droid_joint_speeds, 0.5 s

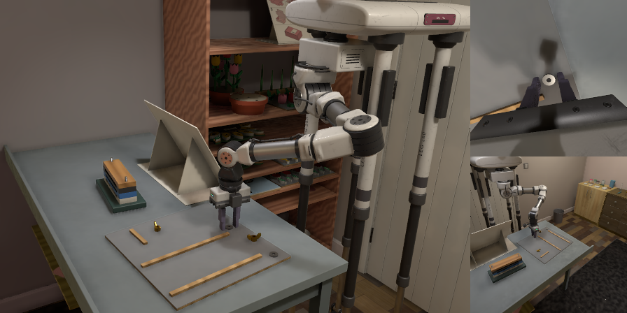R joints -79 89 110 129 -77 -75 38, 582 94 20, 0 0 -100, -100 0 0, 33. Torso joints 680. Base. Camera 1135 1133 677, -45 -82 -35, -88 47 3

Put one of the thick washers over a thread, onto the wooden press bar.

[0.00, 0.00, 0.00, 0.00, 0.00, 0.00, 0.00, 0.88, 0.000, 0.000, 0.000, 0.000]
